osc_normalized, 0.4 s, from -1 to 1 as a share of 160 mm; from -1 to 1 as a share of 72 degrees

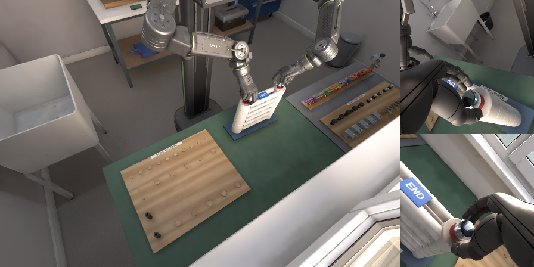R 496 -107 1033, -1 -1 -100, 99 12 -1, 41, tips 13 12 104, 20 67 105, 5 64 105, -8 33 51, -18 33 47. L 501 93 1035, 0 1 -100, 51 86 1, 38, tips 13 -14 104, 20 -64 105, 5 -65 105, -8 -34 52, -18 -33 47. Base. Camera 885 -583 1642, -46 29 -84, 51 86 2

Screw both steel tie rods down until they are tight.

[-0.004, 0.002, -0.001, 0.004, 0.004, 0.455, 0.09, -0.002, 0.031, 0.007, 0.000, -0.010, 0.006, 0.000, -0.006, 0.002, 0.000, -0.002, 0.008, 0.005, -0.009, 0.013, -0.009, 0.002, 0.003, 0.001, -0.003, 0.453, 0.08, 0.002, -0.008, 0.008, 0.000, 0.000, 0.000, 0.000, 0.000, 0.000, 0.001, 0.000, 0.013, -0.001, 0.003, 0.007, 0.000, 0.000, 0.000]
